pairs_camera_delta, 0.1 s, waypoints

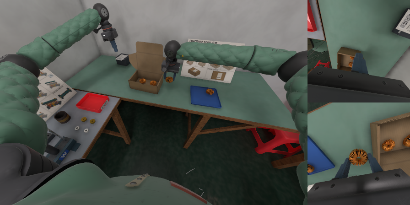R 112 -174 729, 5 53 84, -95 -24 21, 52. L -280 -389 758, 17 70 70, 30 -71 64, 0. Base. Camera 548, 0 -66 -75

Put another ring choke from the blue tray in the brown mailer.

R: position x=-55 y=-14 z=+7 rotation rx=+0.0 ry=-0.1 rz=-0.4 grip=-10 | L: rotation rx=+0.1 ry=-0.5 rz=-0.1 grip=+1 | base forward=+0 left=+0 turn_left=+0.0
